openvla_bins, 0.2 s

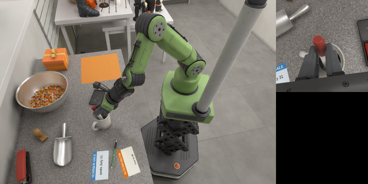R -195 89 846, -63 49 60, 10 -72 69, 18. Camera 834, 0 -63 -78

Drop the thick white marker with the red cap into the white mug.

130 130 131 128 129 129 82
